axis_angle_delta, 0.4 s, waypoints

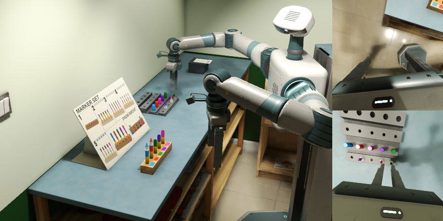R 522 -595 887, 0 1 -100, -40 -92 -1, 25. L 445 452 1082, 0 0 -100, 0 -100 0, 128. Base. Camera 655 1699 1836, -3 -90 -43, -100 4 0

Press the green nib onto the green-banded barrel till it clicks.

right position: -0.4 -1.7 -1.9; rotation: -0.96 -0.25 -0.14 0.5
left position: 0.0 0.0 0.0
base: 0.0 0.0 0.0
